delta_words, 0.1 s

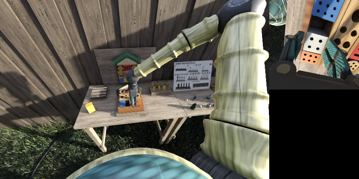R -12 554 480, 1 100 1, -12 0 99, 60. Base. Camera 669, 0 67 74, 100 0 0

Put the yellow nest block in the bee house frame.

R left 2 up 4 cw 1 B500500500
